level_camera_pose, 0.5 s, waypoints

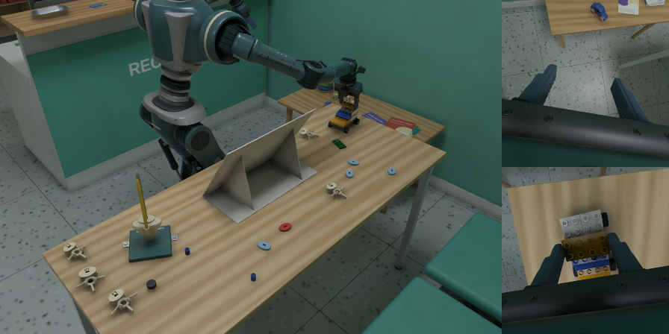R 434 897 1694, 20 94 26, 78 1 -63, 63. L -2 702 2180, 49 85 19, 37 -1 -93, 78. Base. Camera 1006, 0 59 80, 100 0 0
R609724674520594526578501437063 L499675795549585519537499407078 B500500500

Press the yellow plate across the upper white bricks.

R608728674520595525578500437053
